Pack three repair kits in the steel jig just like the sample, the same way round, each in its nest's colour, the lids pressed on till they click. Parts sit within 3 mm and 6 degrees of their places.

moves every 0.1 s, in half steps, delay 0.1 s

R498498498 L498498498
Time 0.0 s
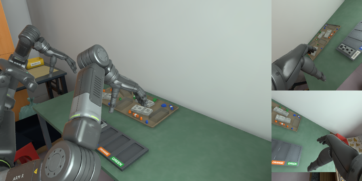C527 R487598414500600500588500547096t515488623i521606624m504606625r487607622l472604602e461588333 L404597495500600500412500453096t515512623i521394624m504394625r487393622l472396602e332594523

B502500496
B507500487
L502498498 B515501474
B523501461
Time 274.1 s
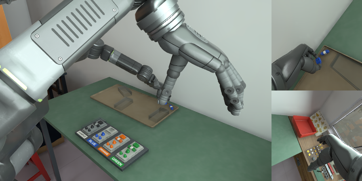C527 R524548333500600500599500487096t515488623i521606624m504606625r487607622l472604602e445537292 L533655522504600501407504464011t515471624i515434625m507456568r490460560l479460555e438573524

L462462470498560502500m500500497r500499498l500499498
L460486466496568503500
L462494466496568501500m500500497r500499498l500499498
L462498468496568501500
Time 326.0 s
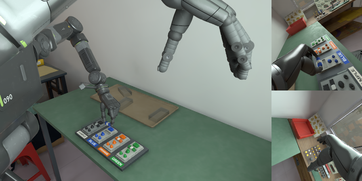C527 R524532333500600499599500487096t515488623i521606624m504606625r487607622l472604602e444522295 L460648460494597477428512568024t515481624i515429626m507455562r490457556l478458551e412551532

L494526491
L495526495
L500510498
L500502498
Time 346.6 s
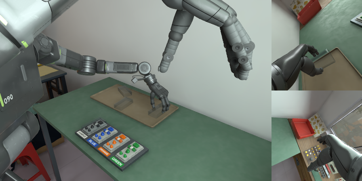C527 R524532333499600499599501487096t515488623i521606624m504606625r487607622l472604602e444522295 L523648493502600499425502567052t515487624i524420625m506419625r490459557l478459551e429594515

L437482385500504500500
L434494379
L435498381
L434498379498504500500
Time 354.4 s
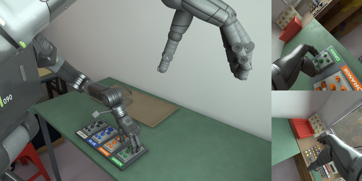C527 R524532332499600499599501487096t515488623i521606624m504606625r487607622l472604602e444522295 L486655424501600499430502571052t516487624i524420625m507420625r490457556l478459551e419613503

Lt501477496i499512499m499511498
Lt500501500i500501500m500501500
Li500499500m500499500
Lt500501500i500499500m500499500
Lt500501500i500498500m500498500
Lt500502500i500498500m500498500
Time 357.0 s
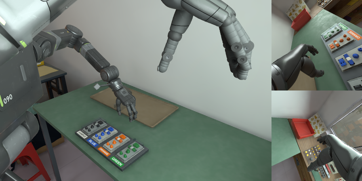C527 R524532333499600499599501487096t515488623i521606624m504606625r487607622l472604602e444522295 L481647473502600498425502566068t515495624i524412626m507412625r490460566l479461560e411561532

L487496602502494502500e591348454
L488494618500494500500
L483496627500496500500
L482496633500494500500
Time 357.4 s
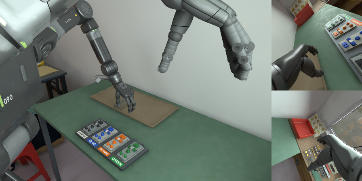C527 R524532333499600499599501487096t515488623i521606624m504606625r487607622l472604602e444522295 L478647494501600499422502563068t515495624i524412626m507412625r490460566l479461560e428531525

L483498635500494500500
L482502621500494500500e515510495
L486506606e513524502
L490514573502496500500
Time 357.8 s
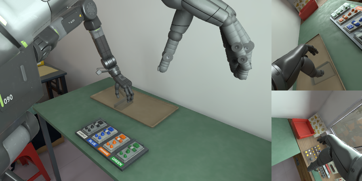C527 R524532333499600499599501487096t515488623i521606624m504606625r487607622l472604602e444522295 L475647520501600498420502560068t515495624i524412626m507412625r490460566l479461560e435527521

L493524542
L495524517
L497516507
L500506500
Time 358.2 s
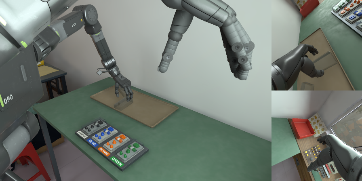C527 R524532333499600499599501487096t515488623i521606624m504606625r487607622l472604602e444522295 L474652529501600499419502559068t515495624i524412626m507412625r490460566l479461560e434534523

hold
hold
L498498498
hold
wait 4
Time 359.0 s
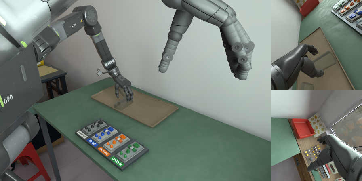C527 R524532333499600499599501487096t515488623i521606624m504606625r487607622l472604602e444522295 L474652529502600499419502559068t515495624i524412626m507412625r490460566l479461560e434535523

L499496496
hold
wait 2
L497510496
L497522494
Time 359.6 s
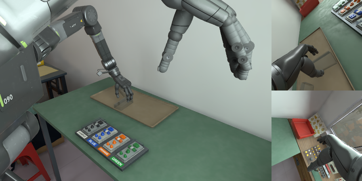C527 R524532333499600499599501487096t515488623i521606624m504606625r487607622l472604602e444522295 L474652528502600499419502559068t515495624i524412626m507412625r490460566l479461560e434535523

L497528494
L497524496
L498514498
hold
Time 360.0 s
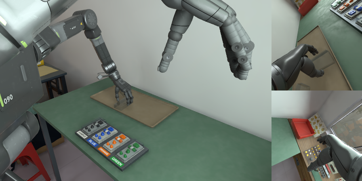C527 R524532333499600499599501487096t515488623i521606624m504606625r487607622l472604602e444522295 L474658528501600499419501559068t515495624i524412626m507412625r490460566l479461560e433539525

hold
hold
Lt500493500i500504500m500506500
Lt500488500i500510500m500511500
Lt500498500i500502500m500504500
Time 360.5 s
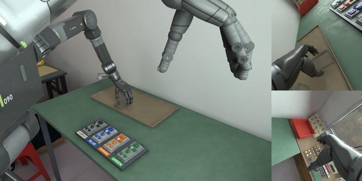C527 R524532333499600499599501487096t515488623i521606624m504606625r487607622l472604602e444522295 L474658528501600499419502559061t515491624i524415626m507415625r490460566l479461560e432540525

Lt500495500i500501500m500501500l500500499
Lt500490499i499502499m500502499r500500497l500500498
Lt501486499i499505499m500505499l500500497
Lt501489499r500500497l501500497
Lt501488499i500508500m499508499r500500497
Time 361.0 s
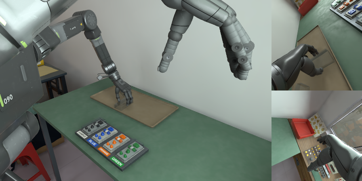C527 R524532333499600499599501487096t515488623i521606624m504606625r487607622l472604602e444522295 L474658528502600499419502559054t515486624i523417625m507417625r490460563l479461558e432540525

Lr500500497l501499498
Lt500488499r500500497l500500498
Lm500507499r500500497l500500498
L500496498t500487498l500500498
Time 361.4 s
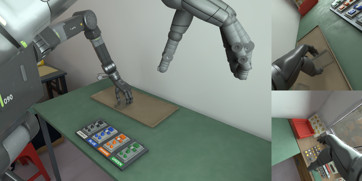C527 R524532333499600499599501487096t515488623i521606624m504606625r487607622l472604602e444522295 L474658528502600499419502559052t515486624i524419625m506419625r491460560l479461555e432540525

L498486498
L499470496r499499498l500499498
L500444488500502500500
L499424472
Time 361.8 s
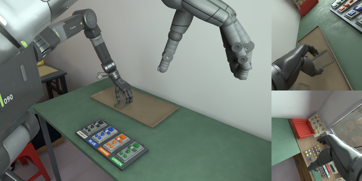C527 R524532333499600499599501487096t515488623i521606624m504606625r487607622l472604602e444522295 L474656528502600499419502558052t515486624i524419625m506419625r490460558l479460553e433538524

L497432436500504500500t501487499r500498499l500499499
L495458399500506500500
L493482377500506500500
L494492371500506500500e475492508
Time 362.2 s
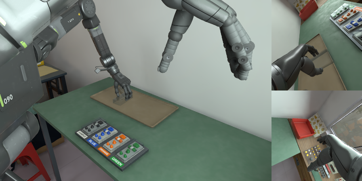C527 R524532333499600499599501487096t515488623i521606624m504606625r487607622l472604602e444522295 L474644516502600499421502561052t515486624i524419625m506419625r490458556l478459551e432525521

L494498371498508500500e467514520
L495498375498508500500e447542536
L495496403e436558542
L494494432500504500500
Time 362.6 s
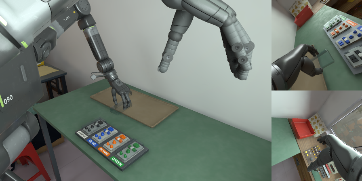C527 R524532333499600499599501487096t515488623i521606624m504606625r487607622l472604602e444522295 L473644491501600499423502564052t515486624i524419625m506419625r490457556l478459551e425527525

L493496448
L495498450498504500500
L500498451
L498500441500504500500
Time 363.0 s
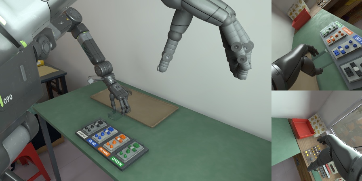C527 R524532333499600499599501487096t515488623i521606624m504606625r487607622l472604602e444522295 L472643479501600499425502566052t515486624i524419625m506419625r490457556l478459551e412541531

L498498409500504500500
L498498383500506500500
L496498373500506498500
L496502381502506498500
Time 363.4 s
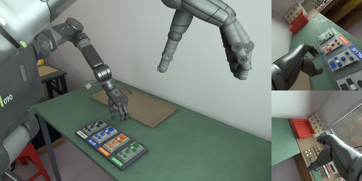C527 R524532333499600499599501487096t515488623i521606624m504606625r487607622l472604602e444522295 L472644462501600498427502569052t515486624i524419625m506419625r490457556l478459551e413555532

L496512397500506498500
L498522427500504500500
L497532460
L497532484
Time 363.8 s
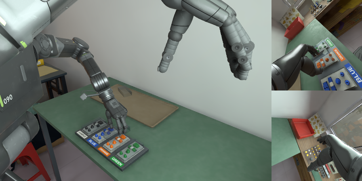C527 R524532333499600499599501487096t515488623i521606624m504606625r487607622l472604602e444522295 L472646442501600498430502571052t515486624i524419625m506419625r490457556l478459551e418578527

L497524496
L498512498
hold
hold
